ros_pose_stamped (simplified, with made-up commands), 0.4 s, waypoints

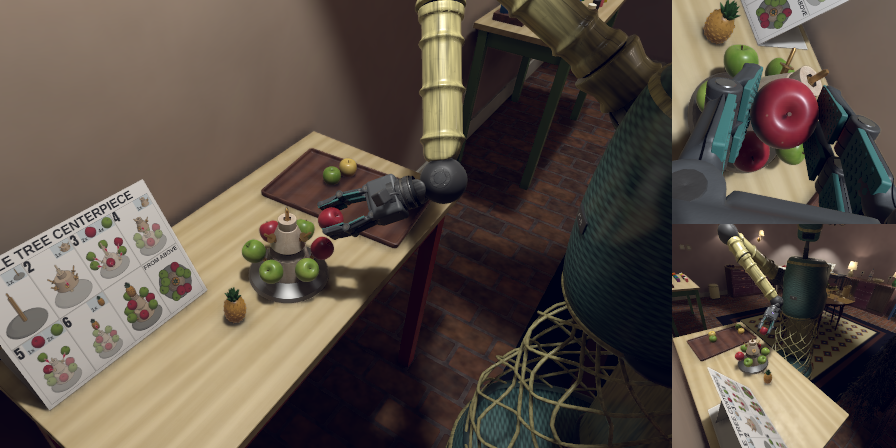R 658 18 192, 87 14 -47, 37 -81 45, 44. Camera 514 808 866, 13 -75 -65, -98 -20 3
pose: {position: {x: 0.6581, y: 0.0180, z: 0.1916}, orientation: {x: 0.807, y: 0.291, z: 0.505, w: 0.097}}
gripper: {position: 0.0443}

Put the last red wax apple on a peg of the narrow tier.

pose: {position: {x: 0.6727, y: 0.0299, z: 0.1789}, orientation: {x: 0.804, y: 0.294, z: 0.508, w: 0.096}}
gripper: {position: 0.0364}
